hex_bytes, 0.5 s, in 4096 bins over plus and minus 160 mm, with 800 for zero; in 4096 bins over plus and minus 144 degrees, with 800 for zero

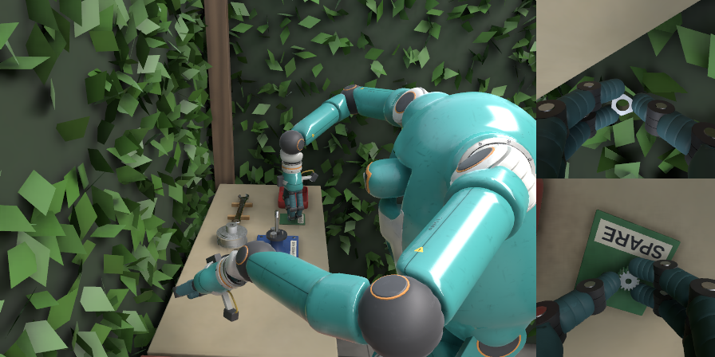R 69 630 1219, 1 100 0, 33 -1 -94, 7, tips 0 -13 145, 12 11 146, -12 11 146. L -170 559 742, -63 61 48, -71 -22 -67, 6, tips 0 13 145, 12 -9 147, -12 -12 146. Base. Camera 652, 0 39 92, 100 1 0

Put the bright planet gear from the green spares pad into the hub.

7E78443D3800800800FFF800800800800800800800800800800800800800800800FFF800800800800800800800800800800800800
